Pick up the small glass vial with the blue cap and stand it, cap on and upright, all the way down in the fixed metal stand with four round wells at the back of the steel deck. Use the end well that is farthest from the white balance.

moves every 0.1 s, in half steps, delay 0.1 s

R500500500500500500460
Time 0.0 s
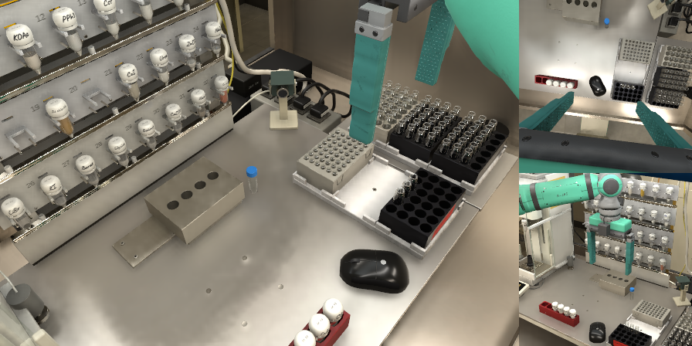C545 R533575346500600500569500572128e528523251

R496502502500496500460
R494504505501490502460
R481512516502484504460
R464520528502482504468
R446532540502480504500
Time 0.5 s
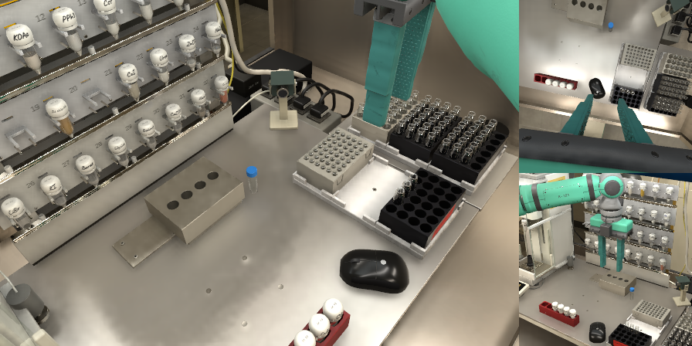C545 R530577348498600501562501578048e528524252

R434542548502476504500e499520545
R428550553503474505500e501522550
R425554557503472505500e501526555
R427556556503472507500e502532556
R428558553503472507500e505534557
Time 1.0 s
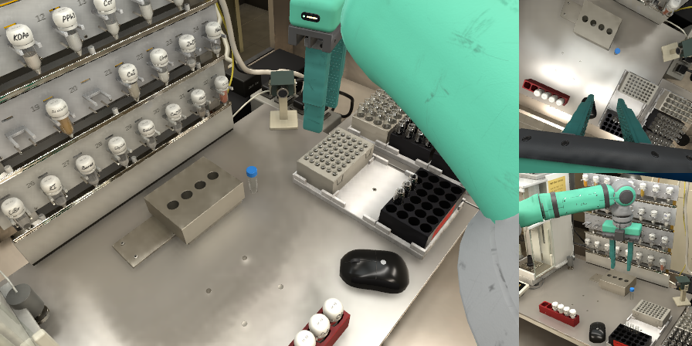C545 R512589362496600501542501591048e528530264

R429562552503470507500e507536558
R431566552503470507500
R438570546503472507500
R444576541503474507500
R454576534503476507500
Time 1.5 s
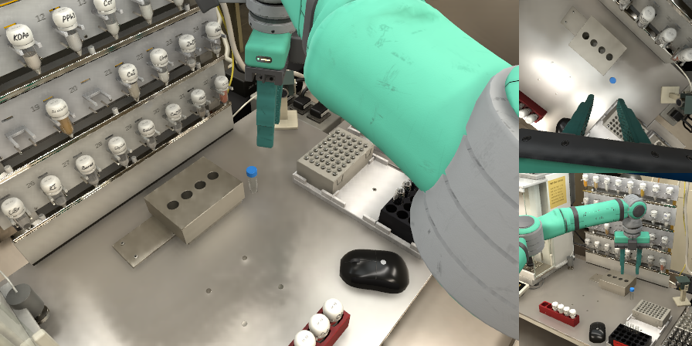C545 R494607375491600501517501599048e530541281

R467572524503478505500e510536535
R478558515503480505500
R488542508503484505500
R495528503502490504500
R499514503
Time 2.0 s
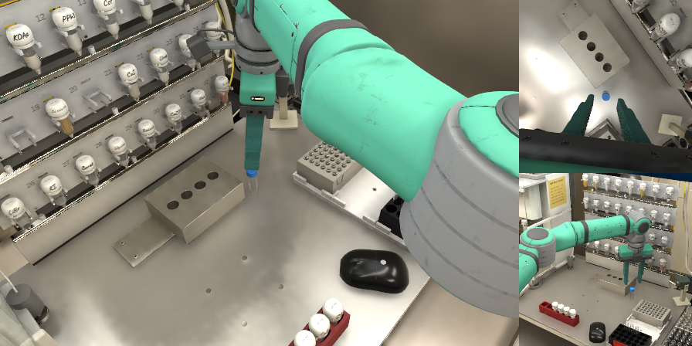C545 R487623379486599500498500600048e532551289

hold
R500502500500500500500
hold
hold
hold
R500504500
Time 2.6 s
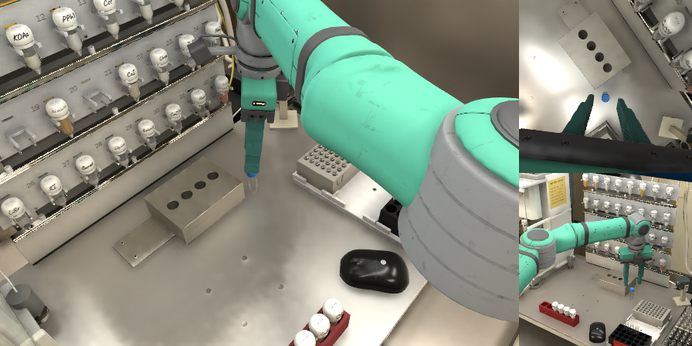C545 R487624379486599500498500600048e532551289

R500512500
R500526500
R498536501
R498536501
R500528500
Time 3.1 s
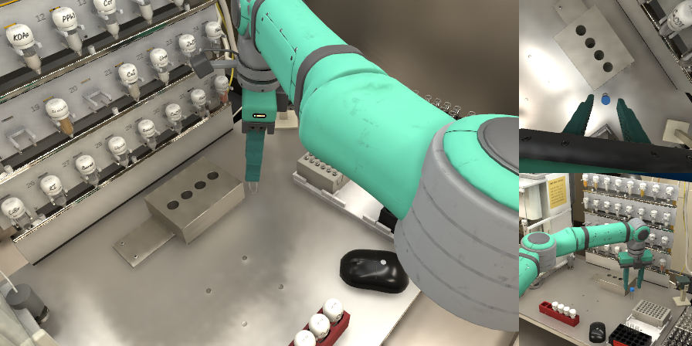C545 R487630379486599500498500600048e532554289

R500518500
R500510500
hold
hold
R500498500500500500466
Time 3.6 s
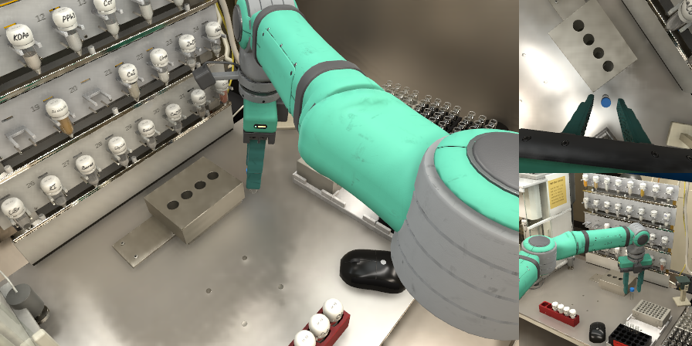C545 R487634379486599500498500600048e532557289

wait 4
R500500500500500500494
hold
hold
R500496500
R500488500
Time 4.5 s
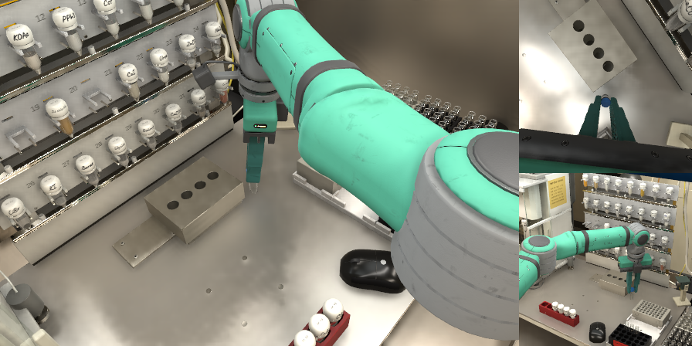C545 R487633379486599500498500600019e532557289

R500470500e503478501
R498452501e503468503
R494436501e507464506
R482430499
R460440494
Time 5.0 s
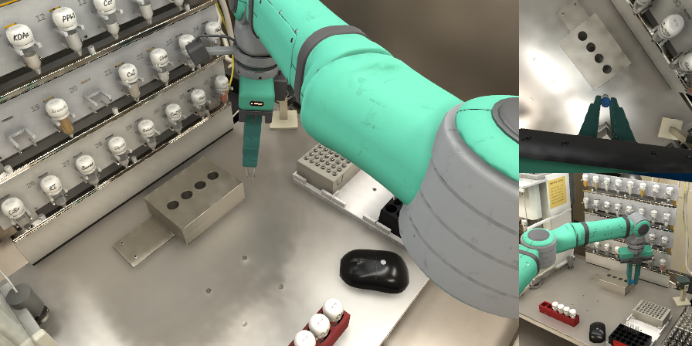C545 R486622379486599500498500600019e532551290

R441462492
R437486492
R443504496
R459514497
R477518498
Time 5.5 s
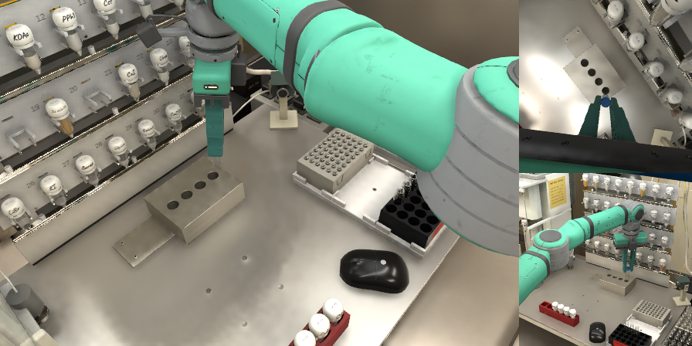C545 R471616378487599500498500600019e539552301

R488516499
hold
R501502502
hold
hold
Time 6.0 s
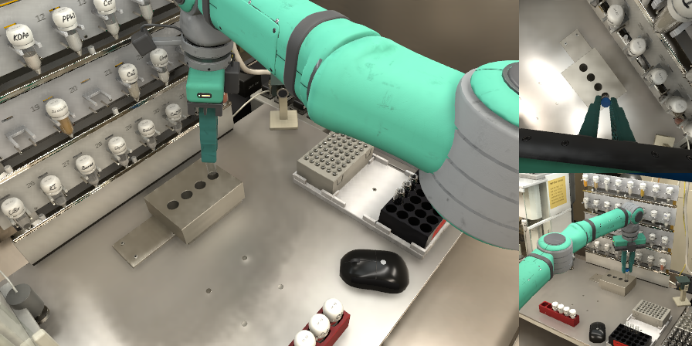C545 R470618378486599500498500600019e539553302

hold
R500502500
R500506500
R500510500
R500510500
R500510500
R500512500
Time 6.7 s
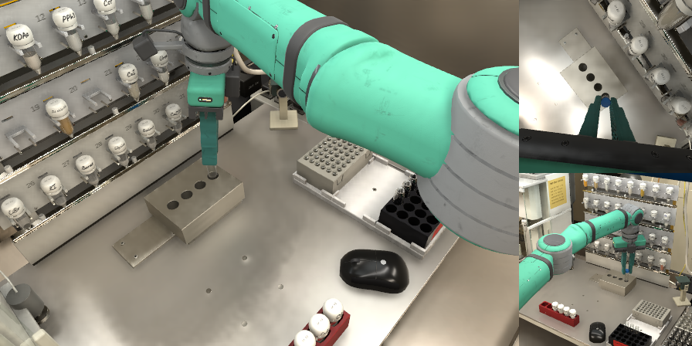C545 R470620378486599500498500600019e539554301

R500512500
R500512500
R500510500
R500510500
R499510498
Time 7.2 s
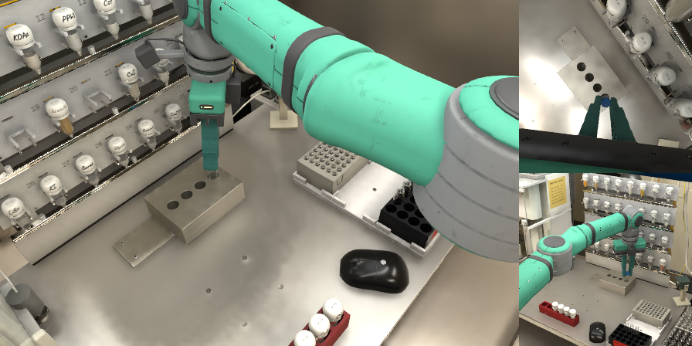C545 R470623378486599500498500600019e538556301

R500510496
R502510499
R502510504
R502510504
R503510503
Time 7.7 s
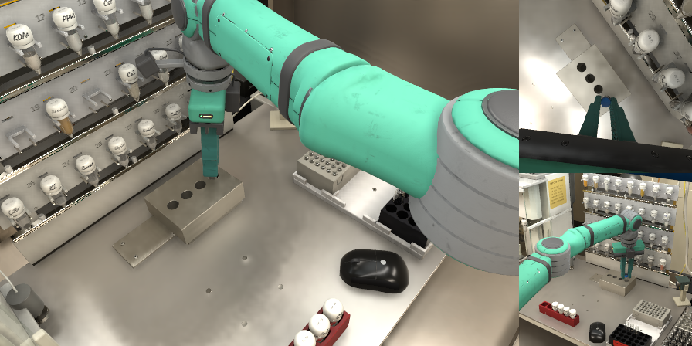C545 R470626377486599500498500600019e538557300

R500510500
R497508499
R497506499
R497502499
R499502498
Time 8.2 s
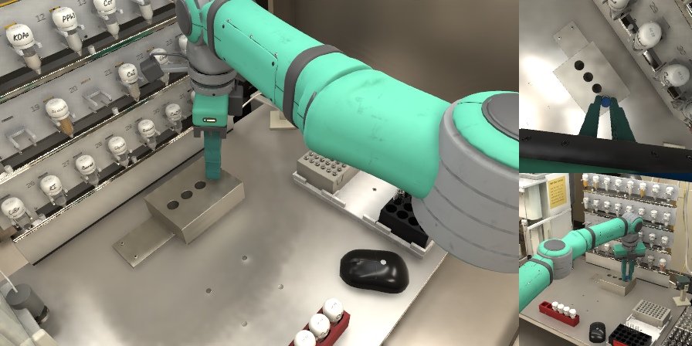C545 R470628378486599500498500600019e539558301

hold
hold
R500502500
R500502500500500500524
hold
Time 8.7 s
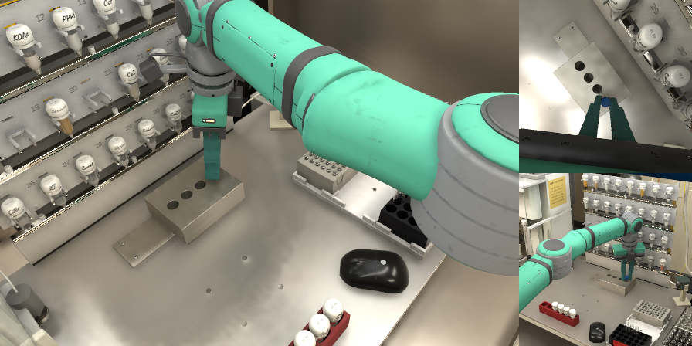C545 R470628378486599500498500600019e538558300

hold
hold
R500496500
R500488500
R504470498
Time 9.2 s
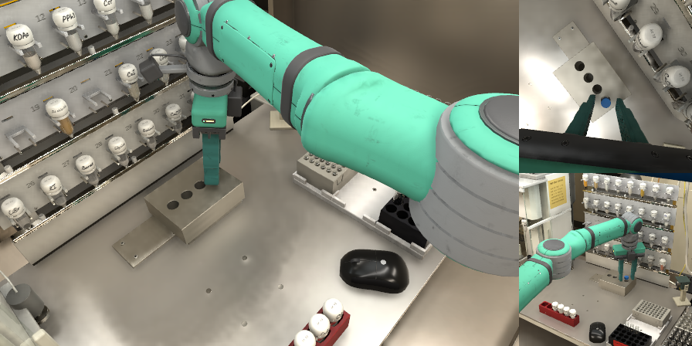C545 R470628378486599500498500600043e538559300

R510448498e498464490
R521432497e493452479
R536428497e486450465
R543442493
R541460494
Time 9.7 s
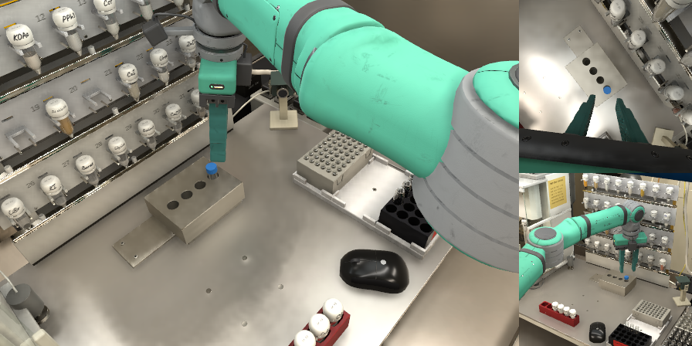C545 R477612377485599500498500600043e535547293

R533478496
R522488499
R508496498
hold
hold
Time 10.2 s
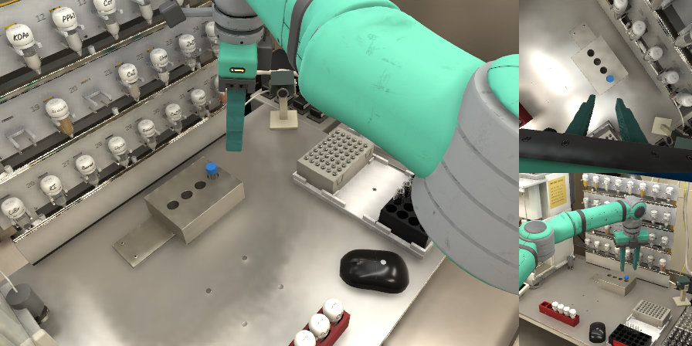C545 R482609376486599500498500600043e533544289

hold
hold
hold
hold
hold
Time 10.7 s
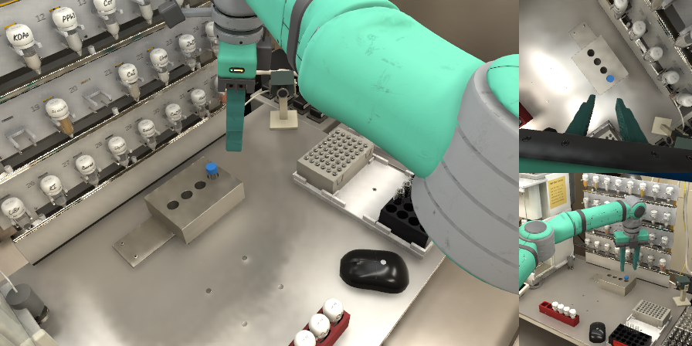C545 R482609376486599500498500600043e533544289

hold
hold
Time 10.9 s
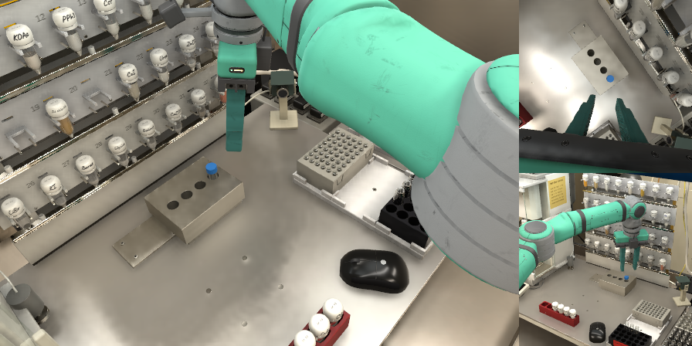C545 R482609376486599500498500600043e533544289

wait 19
R501500502
hold
R500500500
done
